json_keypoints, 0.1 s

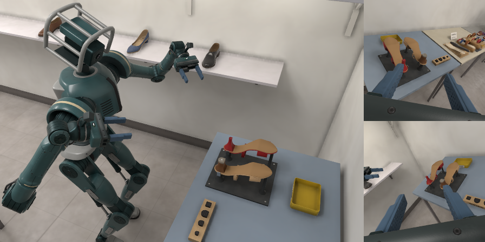R 314 -297 410, 76 58 -28, 55 -81 -18, 63. L 469 181 341, 54 -77 -35, -81 -59 4, 70. Base. Camera 660 -986 1046, -16 76 -63, 98 20 -1
{"right": {"points": [222.3, -367.4, 444.4, 290.6, -263.6, 418.1, 336.8, -331.4, 402.9]}, "left": {"points": [404.5, 272.6, 382.8, 432.7, 154.3, 342.4, 505.5, 207.0, 338.9]}, "base": [0.0, 0.0, 0.000]}

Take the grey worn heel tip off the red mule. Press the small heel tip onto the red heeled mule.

{"right": {"points": [262.5, -370.2, 419.8, 347.1, -290.2, 382.5, 369.1, -331.3, 374.0]}, "left": {"points": [420.0, 228.0, 368.5, 466.2, 122.5, 321.9, 514.5, 164.6, 318.7]}}
